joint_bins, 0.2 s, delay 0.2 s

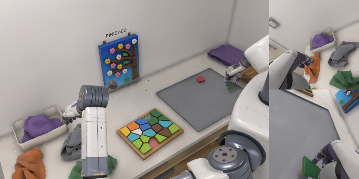R joints -18 45 47 80 78 -89 -72, 321 -619 65, -3 -2 -100, 81 58 -3, 17, tips 15 24 124, 15 70 125, 7 44 66, -10 40 58, -21 39 53. L joints 67 53 -40 110 59 -97 40, 564 284 358, 0 0 -100, -100 0 0, 96, tips 15 12 123, 21 -106 124, 4 -106 125, -12 -107 122, -28 -104 102. Torso joints 747. Base. Camera 13 650 1028, 49 -59 -63, -79 -61 -5

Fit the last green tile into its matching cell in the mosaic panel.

134 119 109 157 99 137 182 7 128 128 128 128 128 128 128 129 128 128 128 128 128 129 127 128 128 128 128 128 128 128 255 128 128 128 128 128 128 128 128 128 128 128 128 128 128 128 128 128 128 128
